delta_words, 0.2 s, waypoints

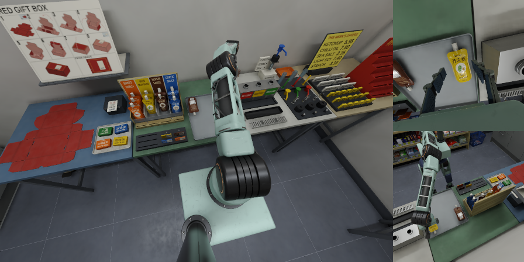R 204 668 708, 4 99 -15, 97 0 26, 78. Base. Camera 757, 0 87 50, 100 0 0

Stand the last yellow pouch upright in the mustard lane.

R right 4 down 49 near 13 tipnear 2 tipright 1 B500500500
